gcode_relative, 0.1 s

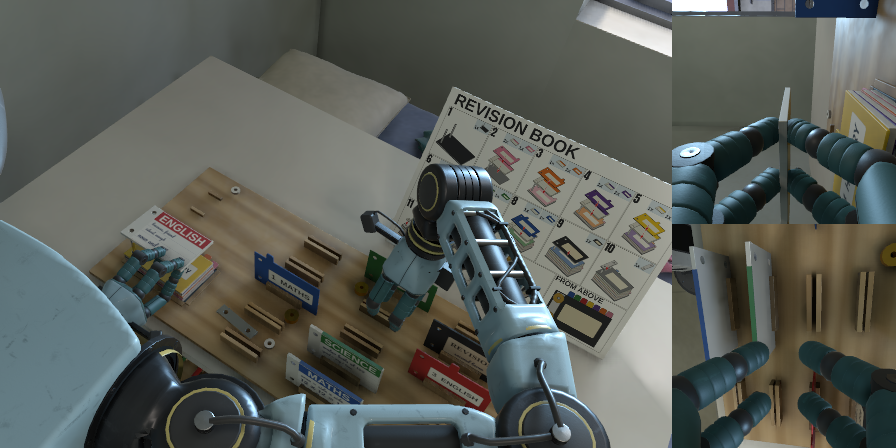R 412 -283 164, -18 11 -98, 98 -10 -19, 17, tips 19 -16 131, 19 17 131, -19 17 131, -19 -16 131. L 350 61 94, 100 -7 1, 1 0 -100, 0, tips 18 7 129, 19 -7 131, -19 -7 131, -19 8 130. Base. Camera -67 -373 897, 60 24 -77, 47 -88 9

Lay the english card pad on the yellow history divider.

T1 G91 G1 X1.0 Y-22.0 Z-7.7 A-1.1 B-2.4 C0.5 S17.1
